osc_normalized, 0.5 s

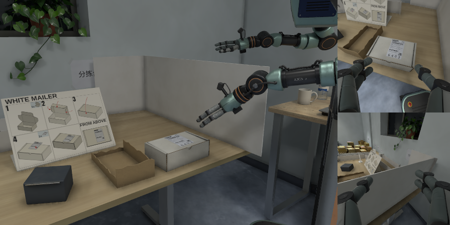R 456 -221 440, 90 39 -20, 42 -89 16, 92, tips 0 -55 146, 12 54 147, -12 54 147. L 367 251 198, 73 -15 -66, -24 -97 -5, 92, tips 0 55 145, 12 -54 147, -12 -54 147. Base. Camera 98 1196 495, 41 -87 -27, -91 -42 -1

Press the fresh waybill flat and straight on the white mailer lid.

[-0.002, 0.001, 0.001, 0.000, 0.000, 0.000, -0.46, 0.000, 0.000, 0.000, 0.000, 0.000, 0.000, 0.000, 0.000, 0.000, -0.018, 0.021, 0.016, -0.069, -0.017, 0.076, -0.47, 0.000, 0.000, 0.000, 0.000, 0.000, 0.000, 0.000, 0.000, 0.000, 0.000, 0.000, 0.000]
